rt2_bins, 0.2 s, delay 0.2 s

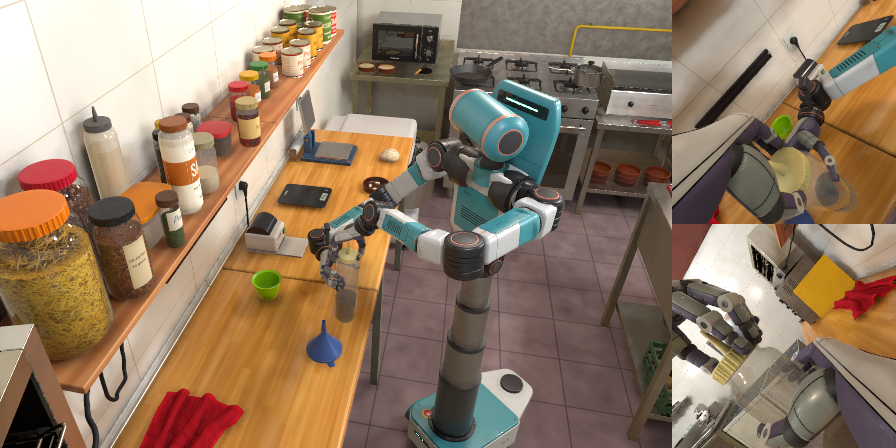R 420 -168 198, -39 92 0, 92 39 2, 65, tips 16 7 123, 21 89 123, 4 84 123, -12 86 120, -28 88 105. L 416 -172 276, 0 0 -100, -45 89 0, 53, tips 15 -14 122, 21 -81 123, 4 -83 123, -12 -76 120, -28 -77 107. Camera 1204 978 1347, -45 -69 -57, -84 54 0

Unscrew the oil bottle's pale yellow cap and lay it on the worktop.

0 128 128 128 128 128 111 118 127 128 128 128 128 128 128 128 128 128 128 128 128 128 128 129 128 128 129 128 212 152 128 128 128 128 128 128 128 128 128 128 130 128 128 128 128
